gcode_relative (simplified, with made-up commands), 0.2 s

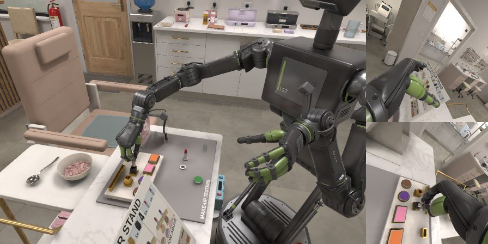R 631 -253 115, 1 1 -100, 91 42 1, 3, tips 15 37 124, 24 53 125, 7 58 126, -10 43 56, -22 42 51. L 506 151 379, 79 -54 -29, -60 -78 -17, 96, tips 15 12 123, 21 -106 124, 4 -106 125, -13 -107 122, -28 -104 102. Base. Camera 860 415 738, -47 -69 -56, -84 55 2

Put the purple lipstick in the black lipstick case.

T1 G91 G1 X0.1 Y-0.5 Z-0.6 A0.0 B0.0 C0.0 S0.0
T1 M100 (thumb) -0.4 -5.2 2.6
T1 M100 (index) 0.4 3.1 1.8
T1 M100 (middle) 0.3 2.3 1.5
T2 G91 G1 X-0.4 Y0.0 Z0.2
